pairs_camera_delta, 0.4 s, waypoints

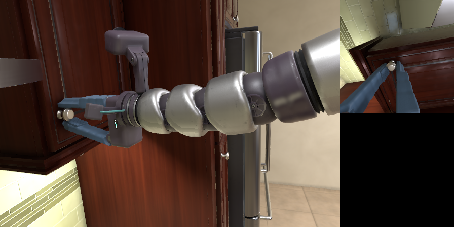R -230 -16 537, -88 -4 48, -7 -97 -21, 28. Camera 1684, -7 -97 -22

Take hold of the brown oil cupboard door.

position x=+27 y=-1 z=-5 rotation rx=-0.2 ry=-3.9 rz=-1.3 grip=-12
